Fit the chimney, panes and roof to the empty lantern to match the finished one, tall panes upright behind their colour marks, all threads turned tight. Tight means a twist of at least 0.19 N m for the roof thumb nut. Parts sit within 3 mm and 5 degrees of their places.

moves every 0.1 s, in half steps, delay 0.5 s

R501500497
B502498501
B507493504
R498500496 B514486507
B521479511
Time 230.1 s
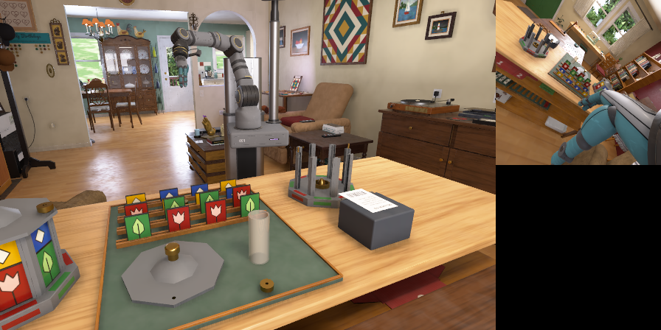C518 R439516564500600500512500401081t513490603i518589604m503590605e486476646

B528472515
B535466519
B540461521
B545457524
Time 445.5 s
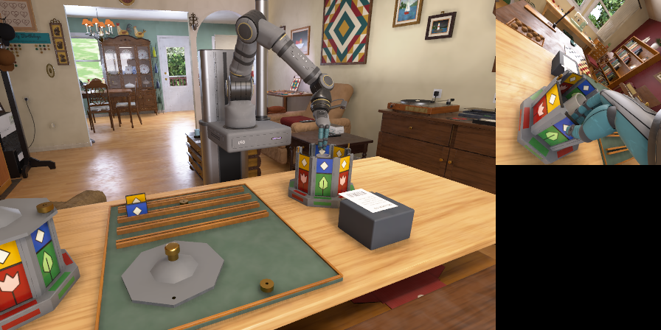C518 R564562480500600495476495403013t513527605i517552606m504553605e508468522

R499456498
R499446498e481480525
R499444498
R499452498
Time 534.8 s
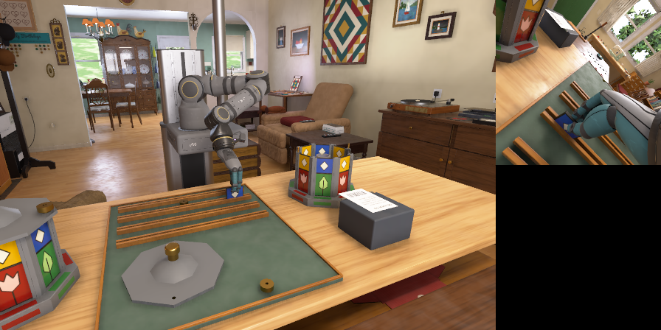C518 R493584447500600500537500407002t512533605i518547605m503547605e514515538

R500482500e502496508
R499462498e501484511
R500442500e499476507
R506422504500496500500e498462514
R519406506500490500500e497458517
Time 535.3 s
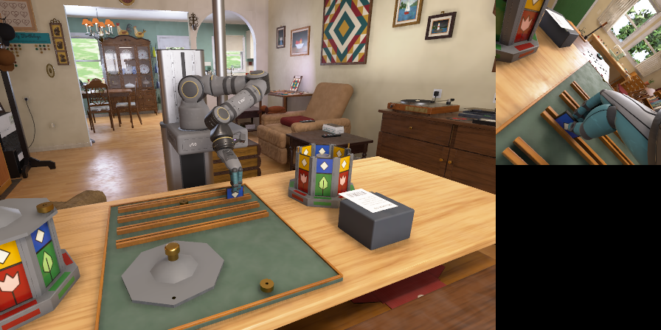C518 R493584447500600500537500407000t513534604i517547605m504547605e514516538

R537406515500478500500
R555410519501468497500
R570418527501460497500
R583424530501452497500e495462530
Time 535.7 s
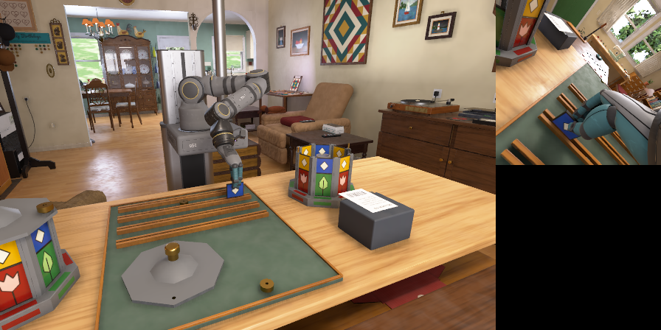C518 R494580447500600500537500407000t513534604i517547605m504547605e514514539

R589426533499448498500e494468528
R592428534499446498500e494472523
R594428535499446498500e492470520
R594428535499446498500e491470514
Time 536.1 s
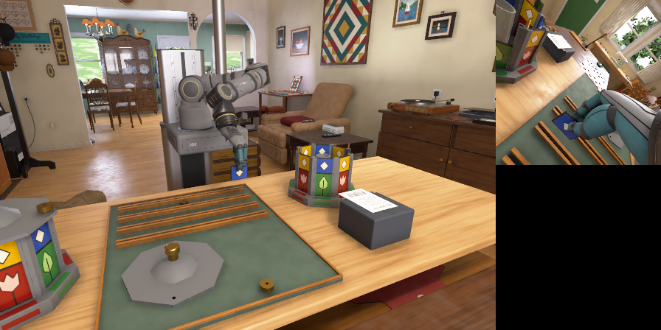C518 R498566449500600500545500411000t513534604i517547605m504547605e513507542

R593434536499446498500e491472509
R593442536500448496500e491476505
R587458534500450496500
R583474530498452496500
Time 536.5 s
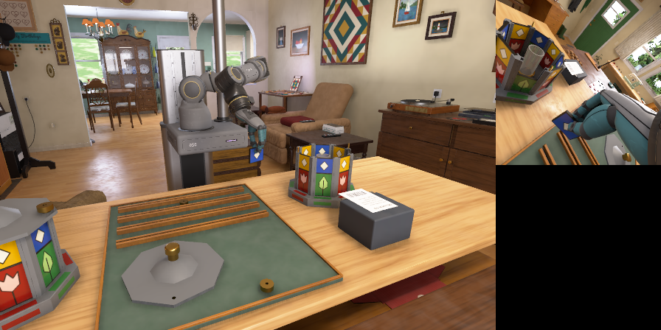C518 R511555454501600499566499425000t513534604i517547605m504547605e513502547

R572486526499458498500
R560496521499464498500t501511496
R545506517499474498500
R531516511499482498500
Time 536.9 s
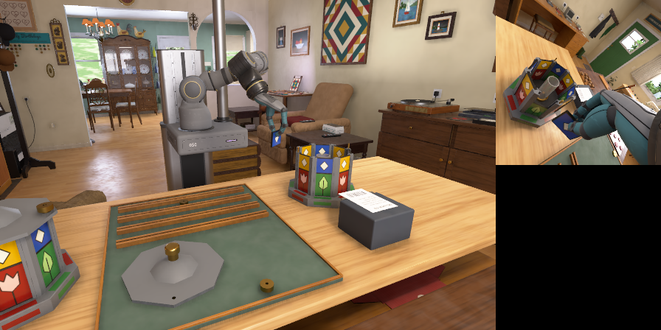C518 R526545460502600499585498447000t513534604i517547605m504547605e511498549

R517522507
R508524503502494499500
R502518499
hold
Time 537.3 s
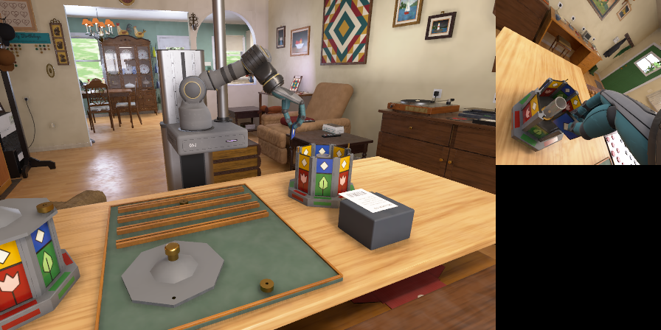C518 R538541464503600499595497468000t513534604i517547605m504547605e511496548

hold
hold
hold
R496506497496496497500
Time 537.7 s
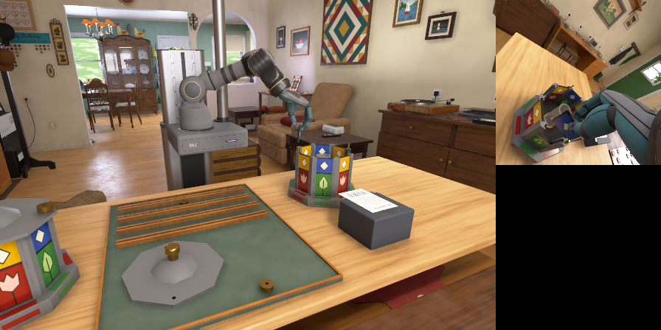C518 R542544466503600499597496476000t513534604i517547605m504547605e511497548

R495512498495492496500e504508498
R495518498495490496500e504510495
R495520498e504512495
R496520497
R497518499
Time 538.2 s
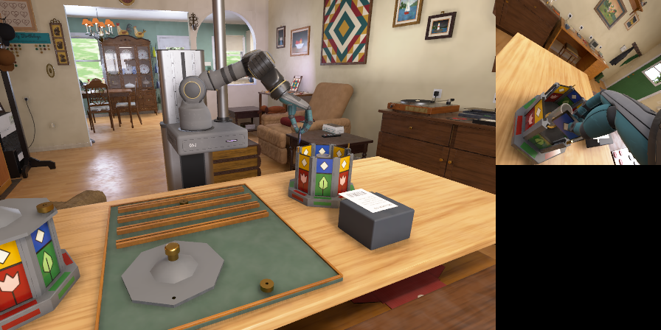C518 R542546466504600500597496476000t513534604i517547605m504547605e511497547

R499516498
R497514499
R497514499
R497512499
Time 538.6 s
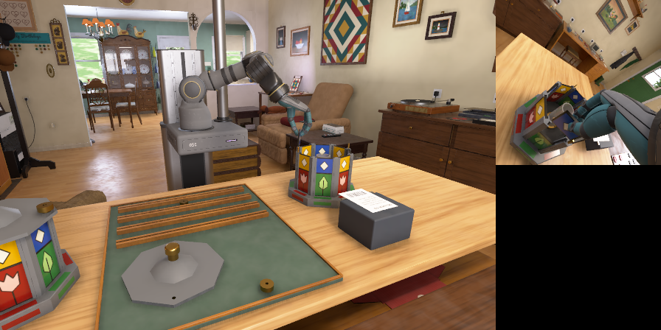C518 R542548466505600498598494481000t513534604i517547605m504547605e511498547

hold
R499504498
hold
hold
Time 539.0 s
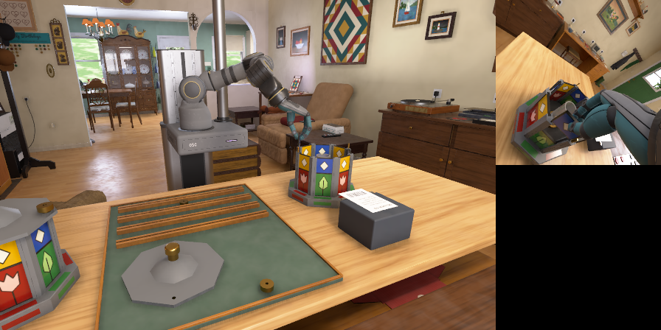C518 R542551466506600498598494481000t513534604i517547605m504547605e512499546

hold
R497504499
R497512499
R497526499
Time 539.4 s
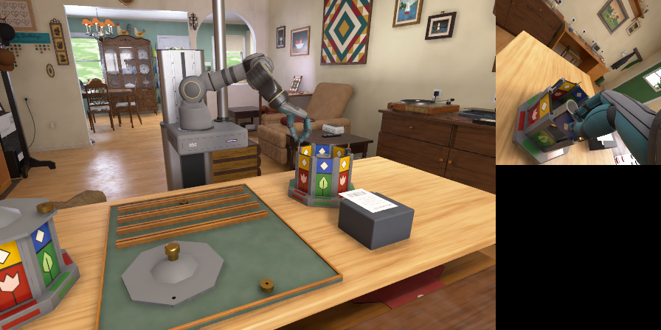C518 R542552466506600498598494481000t513534604i517547605m504547605e512500546

R497536499
R499542498
R499542498t501508498i500494498m500497499
R499536498t500503499i500498499m500499499
R497528499t500499500i500501500m500501500e504516500
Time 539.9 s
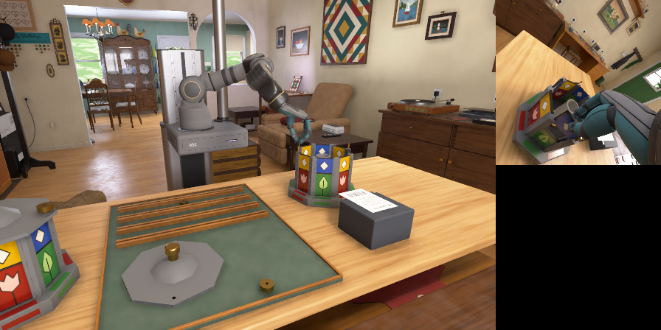C518 R542554466506600498598494481000t513534604i517547605m504547605e512500546

Ri500502500m500502500
R497508499t500498500i500502500m500502500
Rt500498500i500502500m500503500
Rt500493500i500505500m500506500
